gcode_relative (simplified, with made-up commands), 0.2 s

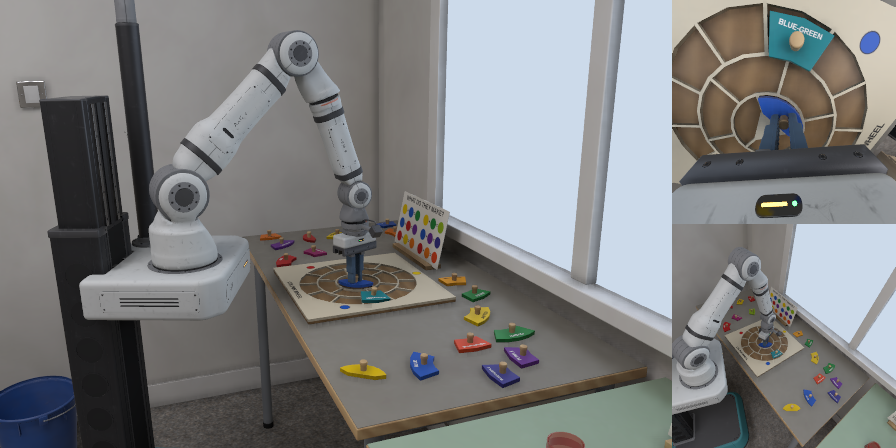R 438 204 39, -1 0 -100, -73 -69 1, 13. Base. Camera 482 -1238 575, -6 96 -26, 100 6 -2

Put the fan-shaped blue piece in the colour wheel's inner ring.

G91 G1 X0.0 Y0.0 Z-2.3 A0.0 B0.0 C0.0 S0.0
